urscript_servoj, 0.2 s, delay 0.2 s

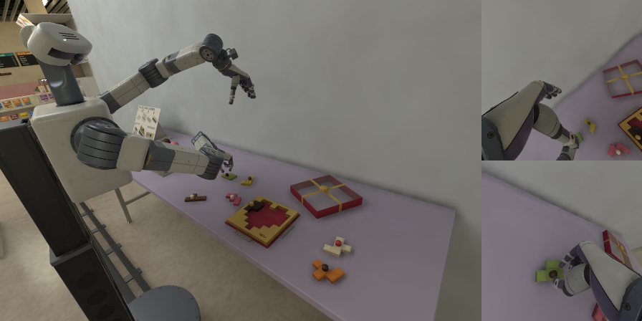R joints 59 -2 -80 69 20 -90 93, 596 67 52, 0 0 -100, 91 -41 0, 12, tips 15 28 124, 15 67 125, 6 43 74, -10 40 66, -22 39 59. L joints 113 -4 -87 64 -105 87 -112, 608 -122 444, 0 0 -100, -100 0 0, 96, tips 15 12 123, 21 -106 124, 4 -106 125, -13 -107 122, -28 -104 102. Torso joints 762. Base. Camera 16 -871 622, 53 73 -43, 77 -63 -11
servoj([1.0239, -0.0284, -1.3961, 1.2056, 0.3525, -1.5702, 1.6235]) # right
rq_move(223) # right
set_thumb([0.015, 0.028, 0.124]) # right
set_index([0.015, 0.067, 0.125]) # right
set_middle([0.006, 0.043, 0.074]) # right
set_ring([-0.010, 0.040, 0.066]) # right
set_little([-0.022, 0.039, 0.059]) # right
servoj([1.9641, -0.0667, -1.5189, 1.1220, -1.8276, 1.5236, -1.9527]) # left
rq_move(0) # left
set_thumb([0.015, 0.012, 0.123]) # left
set_index([0.021, -0.106, 0.124]) # left
set_middle([0.004, -0.106, 0.125]) # left
set_ring([-0.013, -0.107, 0.122]) # left
set_little([-0.028, -0.104, 0.102]) # left
set_torso([0.762])
set_base([0.000, 0.000, 0.0000])

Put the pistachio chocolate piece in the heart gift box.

servoj([1.0451, -0.0351, -1.4766, 1.1624, 0.4001, -1.5144, 1.6746]) # right
rq_move(238) # right
set_thumb([0.015, 0.032, 0.124]) # right
set_index([0.015, 0.062, 0.125]) # right
set_ring([-0.010, 0.040, 0.065]) # right
servoj([1.9649, -0.0672, -1.5183, 1.1201, -1.8269, 1.5241, -1.9541]) # left
set_base([0.000, 0.000, -0.0002])
